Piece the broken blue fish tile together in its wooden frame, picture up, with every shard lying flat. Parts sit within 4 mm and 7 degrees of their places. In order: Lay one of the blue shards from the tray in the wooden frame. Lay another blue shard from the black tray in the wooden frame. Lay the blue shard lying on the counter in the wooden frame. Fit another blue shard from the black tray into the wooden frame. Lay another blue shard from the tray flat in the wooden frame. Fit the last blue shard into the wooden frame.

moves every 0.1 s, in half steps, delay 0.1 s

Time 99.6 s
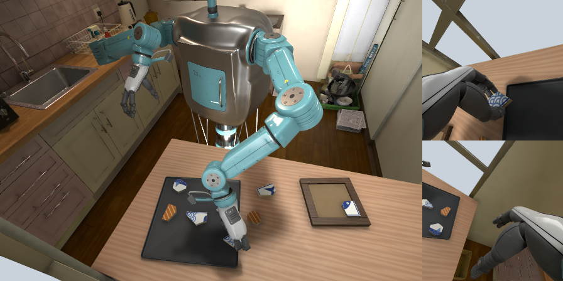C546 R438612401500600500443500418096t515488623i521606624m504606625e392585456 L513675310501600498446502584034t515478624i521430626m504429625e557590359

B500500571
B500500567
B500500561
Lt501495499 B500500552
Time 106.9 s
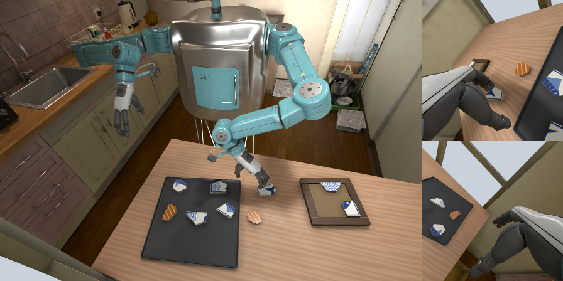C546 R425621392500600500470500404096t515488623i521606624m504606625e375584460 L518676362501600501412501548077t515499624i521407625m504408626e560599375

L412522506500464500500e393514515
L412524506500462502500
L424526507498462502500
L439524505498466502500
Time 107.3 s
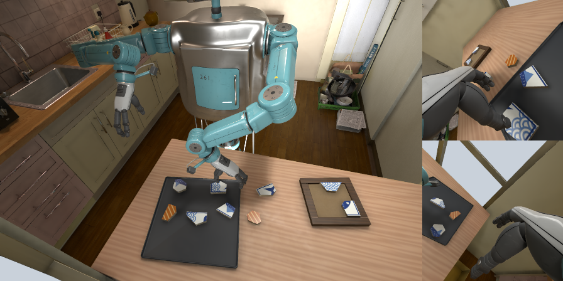C546 R425621392500600500470500404096t515488623i521606624m504606625e375585460 L500681363501600501402500522077t515499624i521407625m504408626e538604379

L457520502498474502500e451536529
L476514501500482500500e473530522
R500500500 L490508501500492500500e490520513
L496504499e499512504
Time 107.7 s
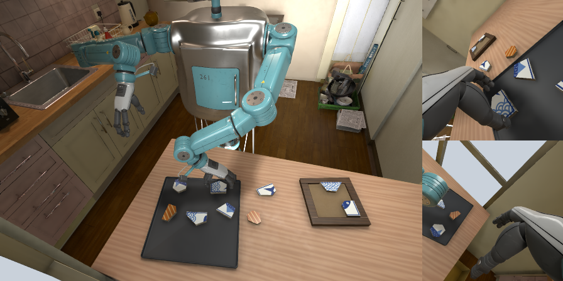C546 R425621392500600500470500404096t515488623i521606624m504606625e375584460 L493684364500600500400500508077t515499624i521407625m504408626e531610384

L500502500
hold
hold
L500508498t500498500i500504500m500502500
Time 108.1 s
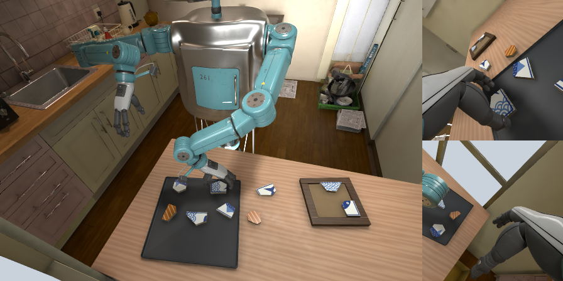C546 R425621392500600500470500404096t515488623i521606624m504606625e375585460 L493684364500600500400500508077t515499624i521407625m504408626e531611384

L498516498500500498500t500495500i500507500m500505500e492518511
L498518500e492522513
L500514500t500495500i500506501m500505500e495518509
L500510500t500496500i500506501m500505500
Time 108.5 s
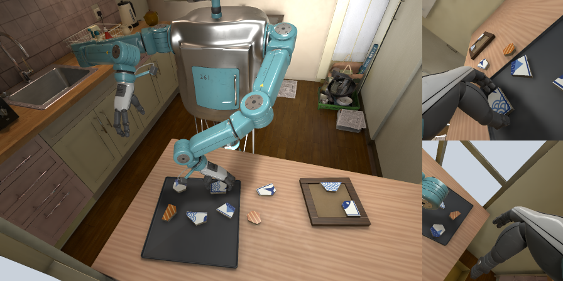C546 R425621392500600500470500404096t515488623i521606624m504606625e375584460 L493688364501600500400501508064t515494624i521416626m504414626e530614386

Lt500496500i500505500m500505500
Lt500496500i500504500m500505500
Lt500501500i500499500m500505500
Lt500499500i500501500m500501500
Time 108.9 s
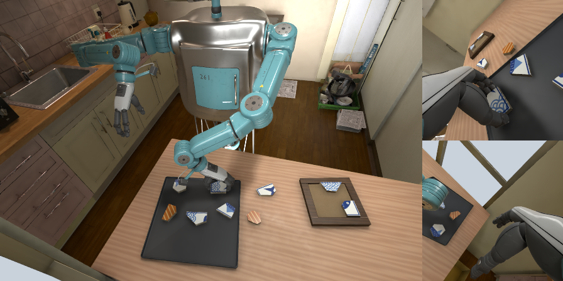C546 R425621392500600500470500404096t515488623i521606624m504606625e375584460 L493688364501600500400501508060t515493624i521418626m504418626e530614386

Lt500494500i500504499
L500502500t500493500
L500500500t500493500m500502499
L500494500
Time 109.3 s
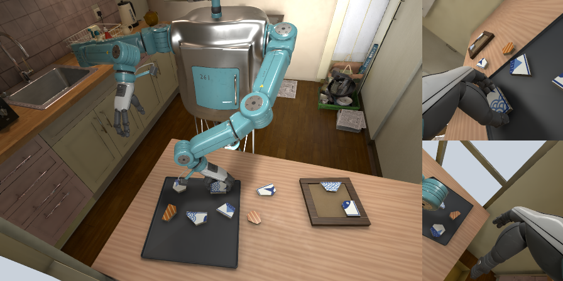C546 R425621392500600500470500404096t515488623i521606624m504606625e375584460 L493688364501600500400501508059t515492624i521419625m504418626e530614386

L502486500
L508476499500506500500
L517466496500514500500e526466473
L533460495500524500500e544454464
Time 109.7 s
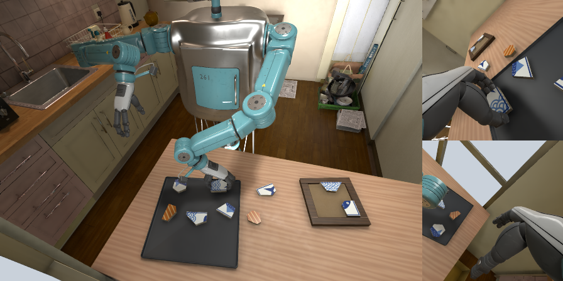C546 R425621392500600500470500404096t515488623i521606624m504606625e375584460 L495684363501600500401501513058t515492624i521419625m504418625e533611383

L548460493500532500500e560448462
L564466491502536500500e572444464
L574470491502536498500e573440470
L578480489502536498500e574442476
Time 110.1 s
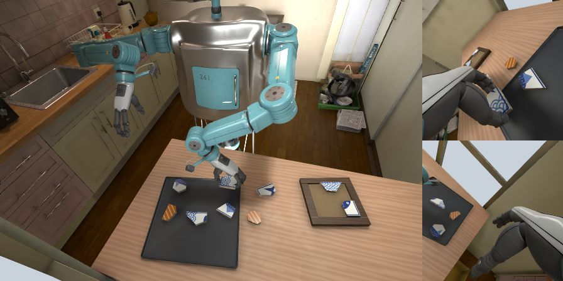C546 R425621392500600500470500404096t515488623i521606624m504606625e375584460 L507676362501600500407501537058t515492624i521419625m504418625e548599376

L578490489502536500500e577454485
L578498491502536500500
L578498491500536500500e589482499
L578500489500536500500e590488505
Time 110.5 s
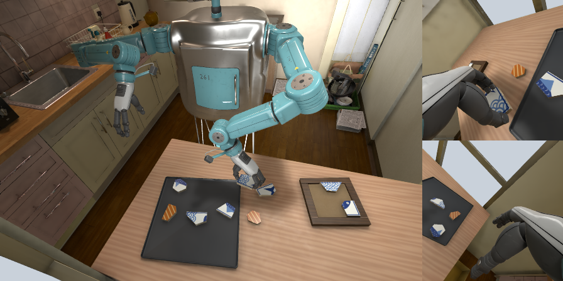C546 R425621392500600500470500404096t515488623i521606624m504606625e375584460 L526675360501600500422501563058t515492624i521419625m504418625e566592374

L576500489502536498500
L576498489502536500500
L578500491500536500500e603488527
L578500489500536500500e610498538
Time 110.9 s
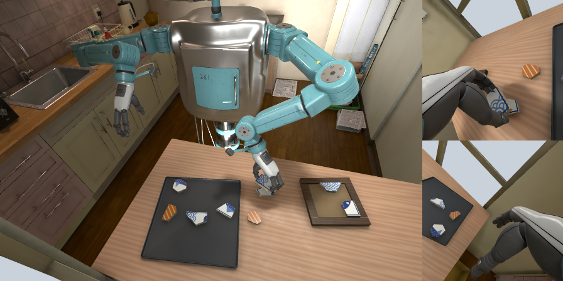C546 R425621392500600500470500404096t515488623i521606624m504606625e375584460 L543675358501600501442500581058t515492624i521419625m504418625e586588378

L578500489500536500500e612506551
L578500489500536500500e614512565
L578502491502538500500e614514579
L578504491500538500500e604514588
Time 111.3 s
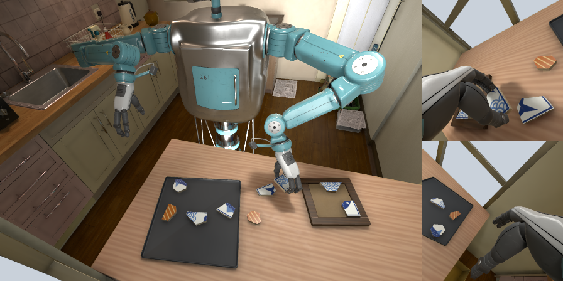C546 R425621392500600500470500404096t515488623i521606624m504606625e375584460 L557675356501600501463499593058t515492624i521419625m504418625e610590391

L578506491500536500500e592512592
L578508489500536500500e574508590
L576512489500536500500e561502584
L568512492500536500500e544498571
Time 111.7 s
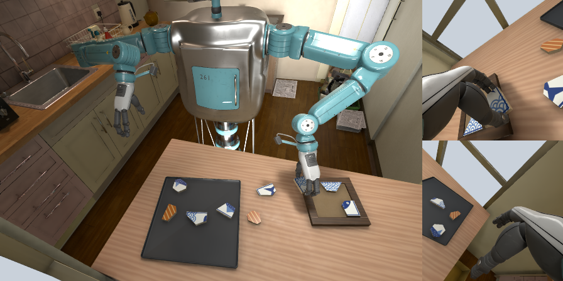C546 R425621392500600500470500404096t515488623i521606624m504606625e375585460 L575678353501600501492499600058t515492624i521419625m504418625e625592410

L556510492500534500500
L539508494500528500500
L523506497500518502500
L510504499500508502500
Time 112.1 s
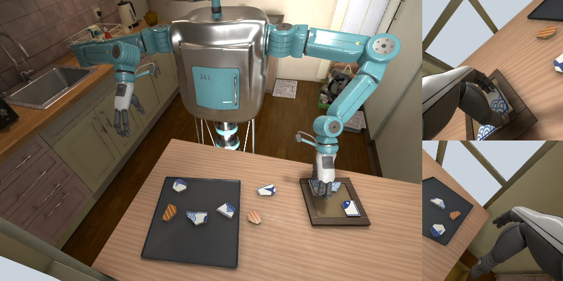C546 R425621392500600500470500404096t515488623i521606624m504606625e375584460 L582679353500600501509499600058t515492624i521419625m504418625e630591419

L502506500500504500500
L500504500
hold
hold
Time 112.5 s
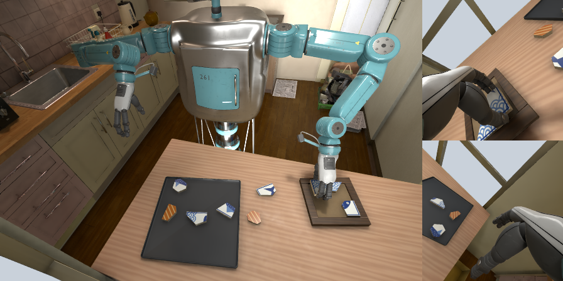C546 R425621392500600500470500404096t515488623i521606624m504606625e375584460 L583680353500600501511499599058t515492624i521419625m504418625e630592419

L498504500502500498500
L498510498
L498514498502500498500
L498514500
L500510502
